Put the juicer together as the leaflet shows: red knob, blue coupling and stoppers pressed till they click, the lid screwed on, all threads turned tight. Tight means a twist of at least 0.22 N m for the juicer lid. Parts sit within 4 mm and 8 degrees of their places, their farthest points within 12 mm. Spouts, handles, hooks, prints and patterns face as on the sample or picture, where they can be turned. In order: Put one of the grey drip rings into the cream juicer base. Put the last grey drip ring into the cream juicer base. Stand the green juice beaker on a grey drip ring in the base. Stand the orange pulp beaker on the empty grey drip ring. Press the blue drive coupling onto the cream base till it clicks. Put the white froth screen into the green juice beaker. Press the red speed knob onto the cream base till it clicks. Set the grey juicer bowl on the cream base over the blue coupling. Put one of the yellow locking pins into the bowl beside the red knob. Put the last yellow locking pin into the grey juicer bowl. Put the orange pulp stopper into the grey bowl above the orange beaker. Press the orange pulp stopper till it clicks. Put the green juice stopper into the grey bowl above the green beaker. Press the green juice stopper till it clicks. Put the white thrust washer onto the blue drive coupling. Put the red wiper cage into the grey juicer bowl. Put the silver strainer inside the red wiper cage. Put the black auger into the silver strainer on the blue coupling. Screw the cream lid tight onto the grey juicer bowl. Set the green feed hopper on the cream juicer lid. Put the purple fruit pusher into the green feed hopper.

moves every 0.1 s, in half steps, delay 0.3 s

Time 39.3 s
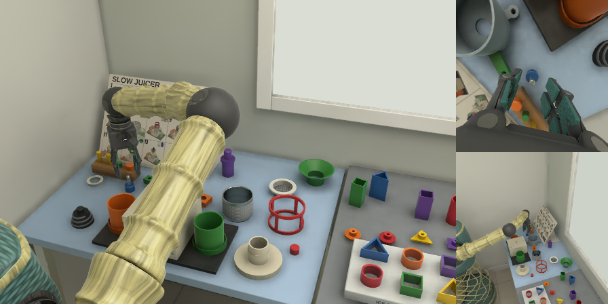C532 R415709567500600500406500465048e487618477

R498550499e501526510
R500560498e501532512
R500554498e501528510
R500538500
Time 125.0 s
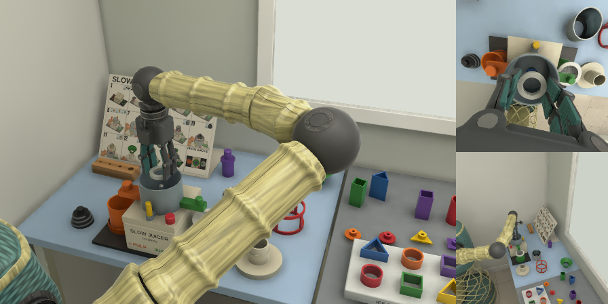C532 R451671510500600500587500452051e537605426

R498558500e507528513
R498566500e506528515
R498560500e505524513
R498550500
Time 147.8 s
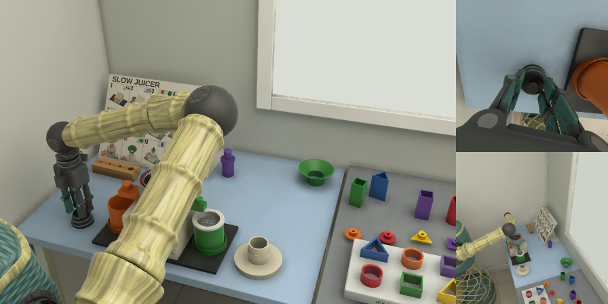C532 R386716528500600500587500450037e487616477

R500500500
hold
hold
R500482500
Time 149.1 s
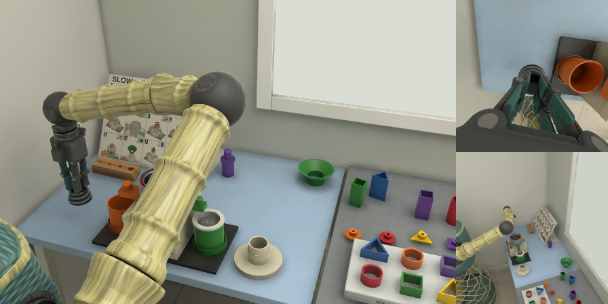C532 R390692527500600500587500450018e491605469

R577432478e559480441
R579432480e557482440
R581436477e556486438
R585442476e558490436
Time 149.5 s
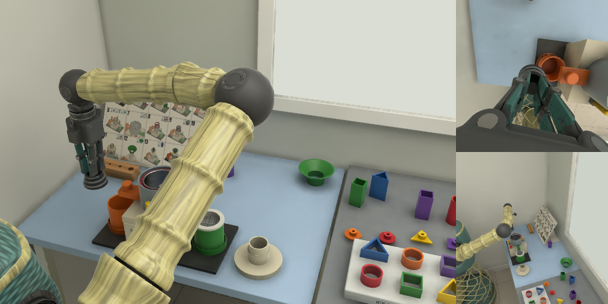C532 R406676523500600500587501450018e505599457

R593460474e562500435
R598478473e566510434
R600498472e566520436
R594510474e563524439
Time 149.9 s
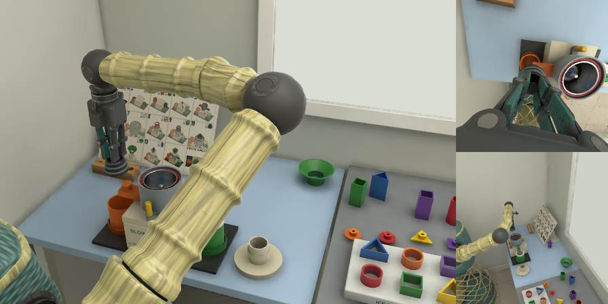C532 R423662518500600501587501450018e518596444

R573514479e546522455
R546512486
R521508495
hold
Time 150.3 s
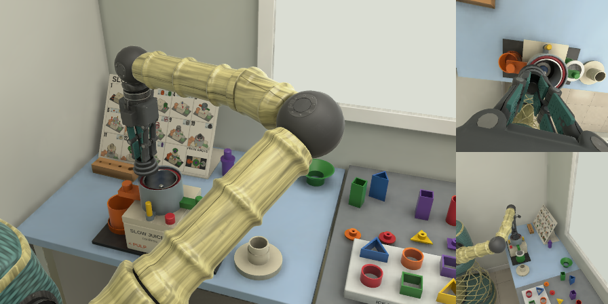C532 R444660512499600500587501450018e532600429

hold
hold
R498514500
R498530500
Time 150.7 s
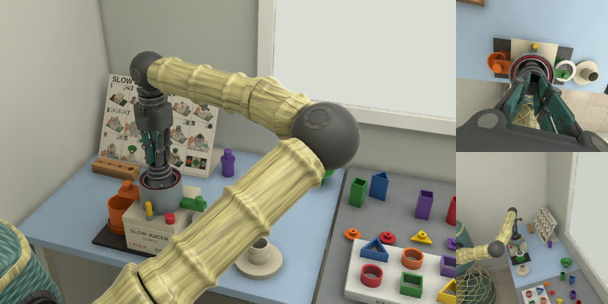C532 R451662510500600500587500450018e536602425

R500540500
R500540500
R498540500e506520509
R498540500e506522509
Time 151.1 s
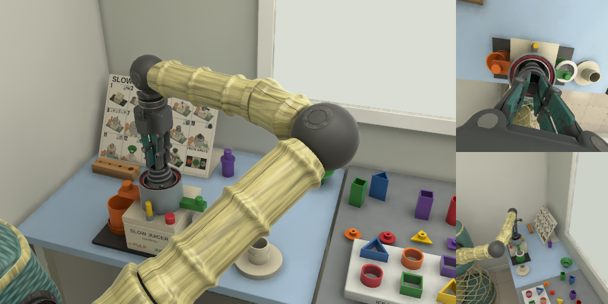C532 R450666510500600500587500450018e536603426

R500538500
R500532498
R500518498
hold
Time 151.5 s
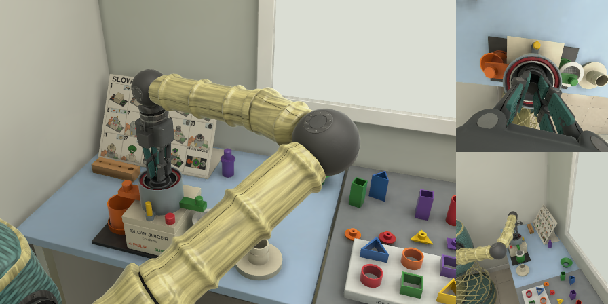C532 R450675510500600500587500450018e537607428

hold
hold
R498498500500500500510
hold
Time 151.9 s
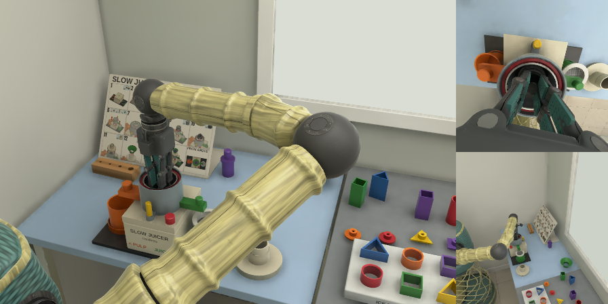C532 R451679510500600500587500450018e538608428

hold
hold
hold
hold
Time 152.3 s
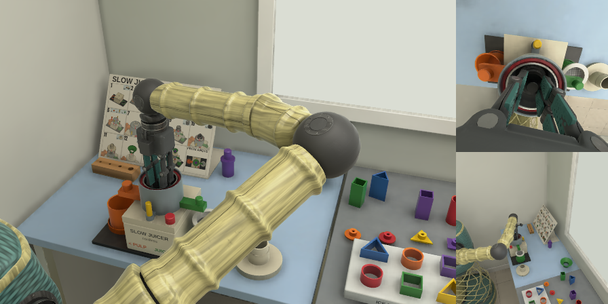C532 R450679510500600500587500450028e538608428

R500482500
R504462499
R518444491e510488475
R541438481500500500509e522494457
R571460470e537506437
R591490462500500500516e549522424
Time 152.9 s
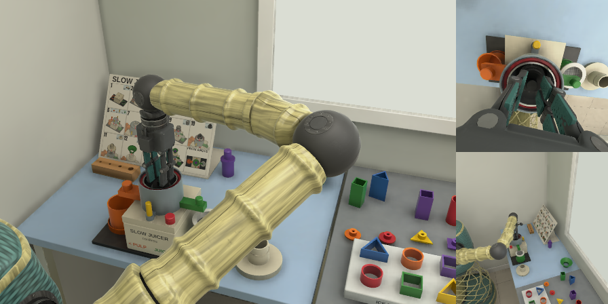C532 R451675510500600500587500450028e537606427

R599512458e554536420
R599526460498500500523e550544423
R591544462e546548428
R584556464500500498505e541550434
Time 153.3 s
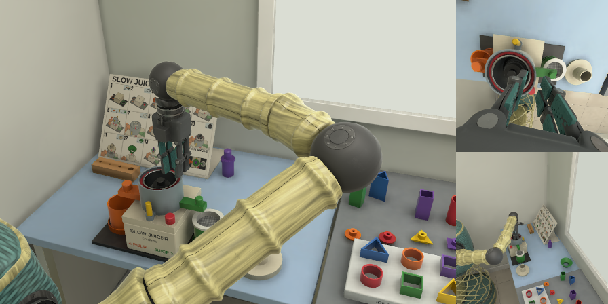C532 R464667504500600501587501450028e545608414

R578564466e536550439
R575570469500500498506e534554440
R575572469
R575572469500500500508
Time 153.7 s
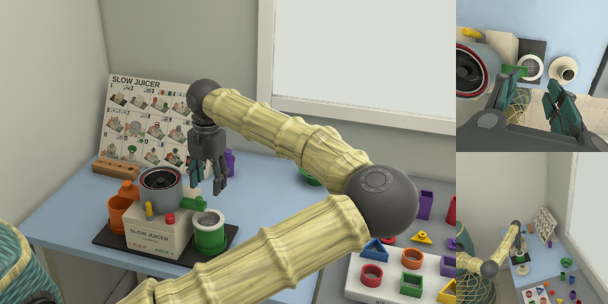C532 R485676496499600500587501450058e555618398

R573570469
R569566470
R554552476
R535534485
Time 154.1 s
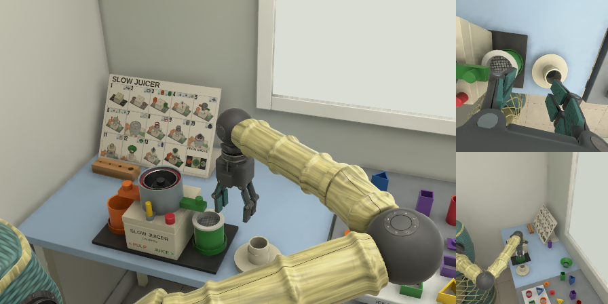C532 R501691489499600500587501450073e562630385

R517516494
hold
hold
hold
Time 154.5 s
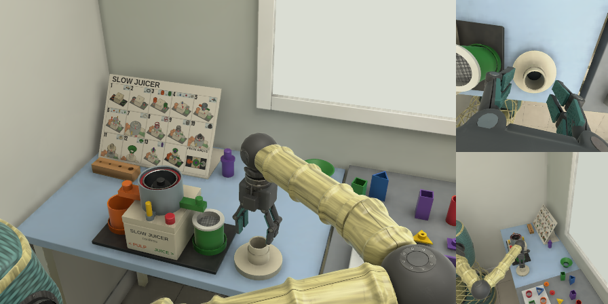C532 R514703484499600500587501450073e565637375

hold
R498514500e501510504
R498532500e503516503
R498552500e503518505
R498560499
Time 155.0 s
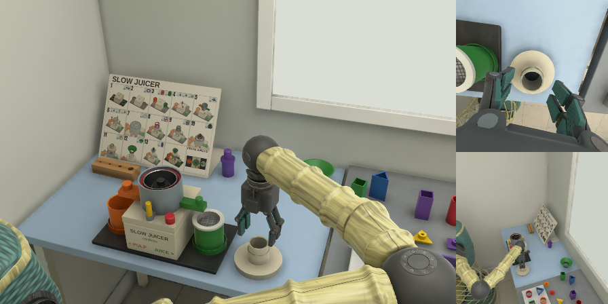C532 R514704484500600500587500450073e565638375

R498556499
R498540500
R498520500
R500506498
